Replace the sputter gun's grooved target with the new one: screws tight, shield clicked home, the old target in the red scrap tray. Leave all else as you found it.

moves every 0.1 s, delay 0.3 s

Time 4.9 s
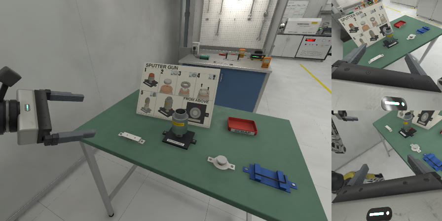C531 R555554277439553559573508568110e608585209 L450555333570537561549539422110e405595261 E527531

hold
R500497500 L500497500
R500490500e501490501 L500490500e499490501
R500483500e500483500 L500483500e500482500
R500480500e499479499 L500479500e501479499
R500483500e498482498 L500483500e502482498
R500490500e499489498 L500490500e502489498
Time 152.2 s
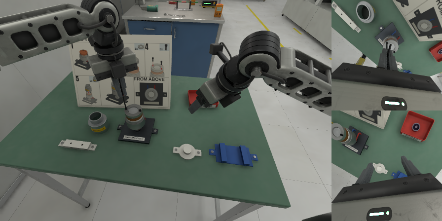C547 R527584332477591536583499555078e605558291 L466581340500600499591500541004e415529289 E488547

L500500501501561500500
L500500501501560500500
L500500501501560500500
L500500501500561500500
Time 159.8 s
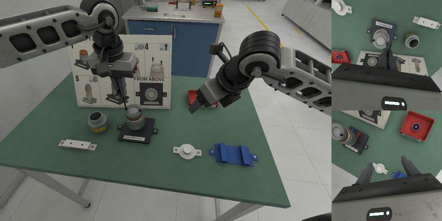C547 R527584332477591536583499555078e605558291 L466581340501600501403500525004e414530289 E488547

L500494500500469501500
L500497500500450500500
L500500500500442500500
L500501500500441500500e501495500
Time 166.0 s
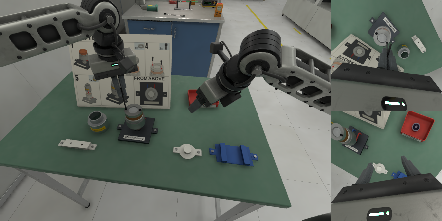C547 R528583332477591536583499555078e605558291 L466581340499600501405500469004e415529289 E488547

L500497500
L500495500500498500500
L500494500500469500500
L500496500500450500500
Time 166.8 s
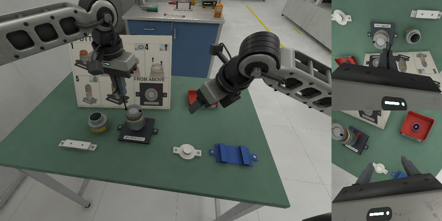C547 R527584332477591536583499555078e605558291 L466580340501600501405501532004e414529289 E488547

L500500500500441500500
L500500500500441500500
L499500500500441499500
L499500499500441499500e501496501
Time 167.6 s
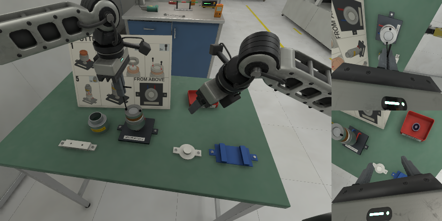C547 R528584332477591536583499555078e605558291 L466580340499600500496500400004e415528289 E488547

L500500500500441500500
L500500500500441500500
L500500500500441500500
L500500500500441500500
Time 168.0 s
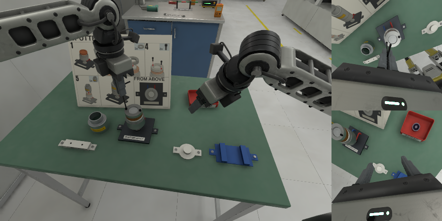C547 R527584332477591536583499555078e605558291 L466580340499600499575500434004e416527289 E488547

L500500500500441500500
L500500500500441500500
L500500500500440500500
L500500500500440500500
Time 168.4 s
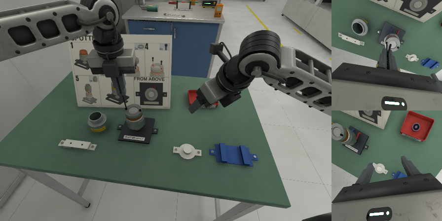C547 R527584332477591536583499555078e605558291 L466580340500600499599500515004e416527289 E488547

L500500500500441500500
L500500500500445500500
L500502500500465500500
L500505500500487500500
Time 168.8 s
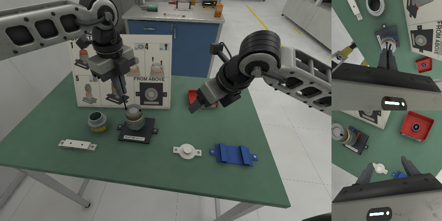C547 R527584332477591536583499555078e605558291 L466580340501600499551500586004e415527289 E488547

hold
hold
L500501500
hold
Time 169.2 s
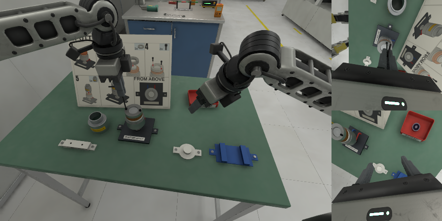C547 R527584332477591536583499555078e605558291 L466580340501600500501500600004e415527289 E488547

L500500500500504500500
L500500500500525500500
L500500500500547500500
L500500500500558501500
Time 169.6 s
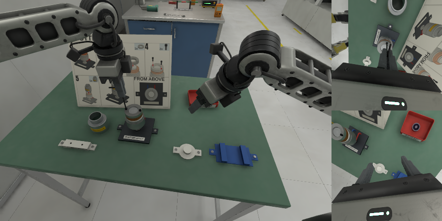C547 R527584332477591536583499555078e605558291 L466581340501600500501500600004e415527289 E488547

L500500500500560501500
L500500500500560500500
L499500500500561500500
L500500500500561500500
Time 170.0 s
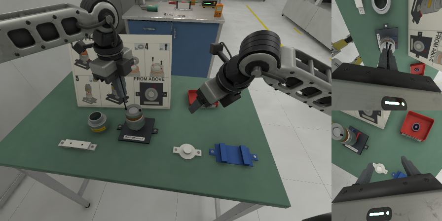C547 R527584332477591536583499555078e605558291 L466581340501600499555500583004e415527289 E488547

L500500501500560500500
L500500501500560500500
L500500501500561499500
L500500501500561499500
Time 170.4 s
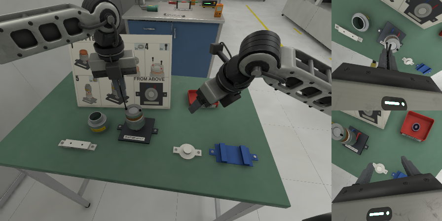C547 R527584332477591536583499555078e605558291 L466581340499600499600501509004e416528289 E488547

L500500500501561499500
L501500500501561500500
L501500501500561500500
L501500501500560500500
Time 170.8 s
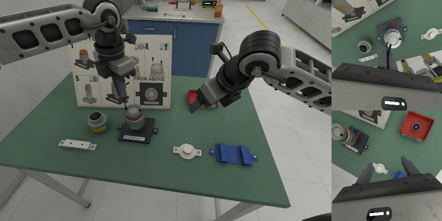C547 R527584332477591536583499555078e605558291 L466581340499600499569500428004e416528290 E488547

L501500500500560499500
L501500500500561499500
L501500500500561500500
L501500500500561500500
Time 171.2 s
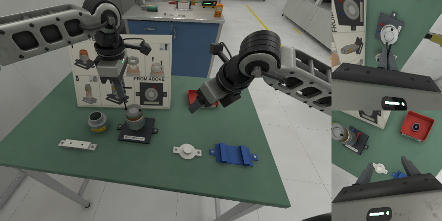C547 R527584332477591536583499555078e605558291 L466581340498600500487500401004e416529289 E488547

L501500500499561500500
L500500500499561500500
L500500500500561500500
L500500500500561500500
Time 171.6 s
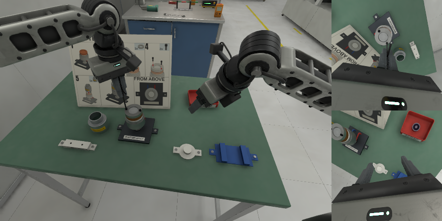C547 R527584332477591536583499555078e605558291 L466581340499600502414500449004e415529289 E488547

L500500500500556500500
L500497500500529500500
L500495500500498500500e499493499
L500494500500472500500
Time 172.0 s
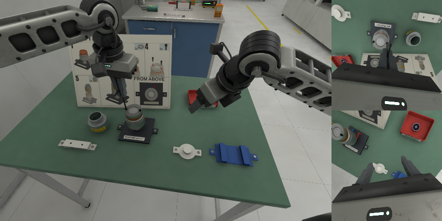C547 R527584332477591536583499555078e605558291 L466581341501600501406500535004e414530289 E488547

L500495500500455500500
L500499499500448500500
L499501500500447500500
L499500500500446500500
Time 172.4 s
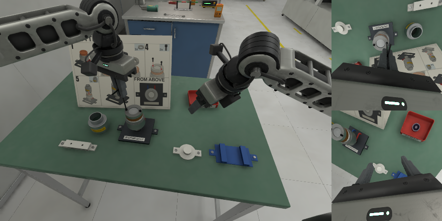C547 R527584332477591536583499555078e605558291 L466581341501600501409501542004e415529289 E488547

L500500500500446500500
L500500500500447500500
L500500500500447500500
L500500500500447500500
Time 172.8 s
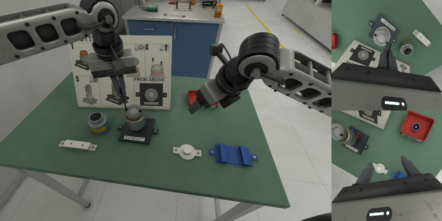C547 R528584332477591536583499555078e605558291 L466580340500600501406500466004e415528289 E488547

L500500500500446500500
L500500500500446500500
L500500500500447500500
L500500499500447500500
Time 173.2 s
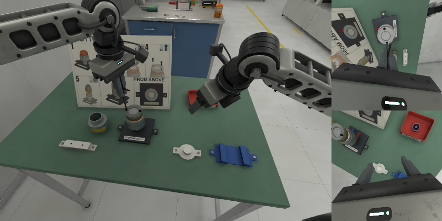C547 R528584332477591536583499555078e605558291 L466580340499600501458500409004e415528289 E488547

L500500499500446500500
L500500500500446500500
L500500500501450500500
L500503500501469500500
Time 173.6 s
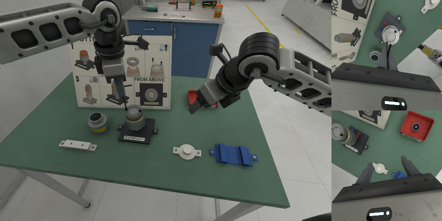C547 R527584332477591536583499555078e605558291 L466581340499600500526500403004e416528289 E488547

L500505500500489500500
L500505500
hold
L500503500500500500500
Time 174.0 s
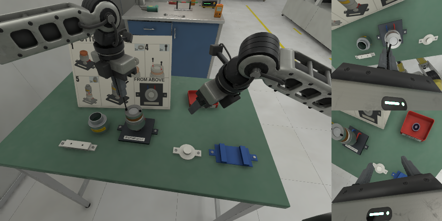C547 R527584332477591536583499555078e605558291 L466581340499600500585501448004e416528289 E488547

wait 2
L501502500500497500500
L501502500500494500500
L501502500500499499500
L501503500500505499500
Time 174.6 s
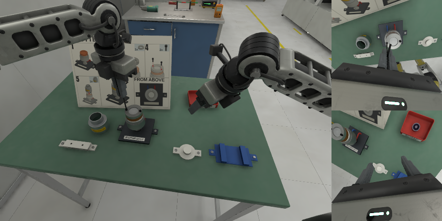C547 R527584332477591536583499555078e605558291 L466581340499600499586501450004e416529290 E488547

L501503500500505500500
hold
hold
hold
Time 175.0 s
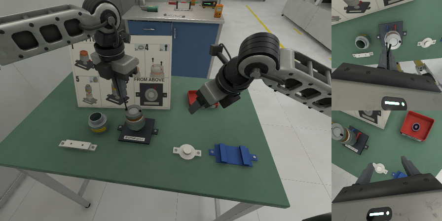C547 R527584332477591536583499555078e605558291 L466581340499600500587500451004e416529289 E488547

L499503500499493499500
L498503499499488499500
L499503499500497500500
L500503499500511501500
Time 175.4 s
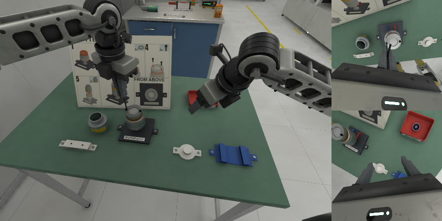C547 R527584332477591536583499555078e605558291 L466581340499600500587501450004e416529290 E488547

L501503500499518501500
L501503501499517500500
L500503501500504500500
L499503501500492500500
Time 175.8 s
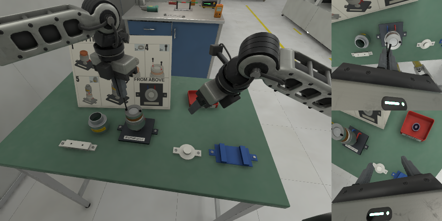C547 R527584332477591536583499555078e605558291 L466581340499600500588500452004e415529289 E488547

L499503500500491500500e500498500
hold
hold
hold
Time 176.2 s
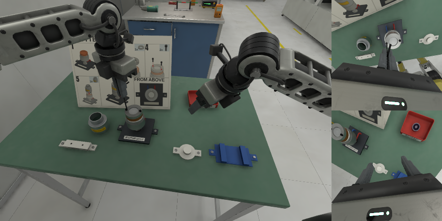C547 R527584332477591536583499555078e605558291 L466581341499600499584500446004e416529290 E488547

hold
L500498499
L500492499
L500487500
L500487500
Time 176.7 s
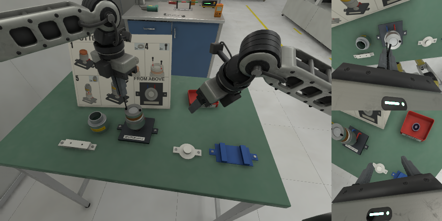C547 R527583332477591536583499555078e605558292 L466580341499600499586500450004e416527289 E488547

L500492500
hold
hold
L500504500499497500500
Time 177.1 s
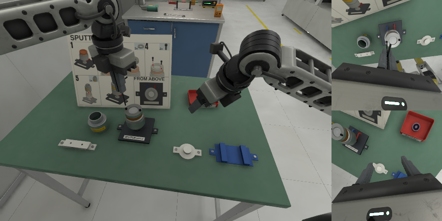C547 R527583332477591536583499555078e605558292 L466576340499600499586500449004e416525289 E488547

L499508500499495500500
L499510500500494500500
L499510500500494500500
L500509500500496500500
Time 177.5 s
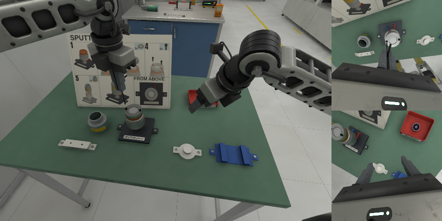C547 R527583332477591536583499555078e605558292 L466576340499600499587500451004e416525289 E488547

L500507501
L500504500
hold
hold
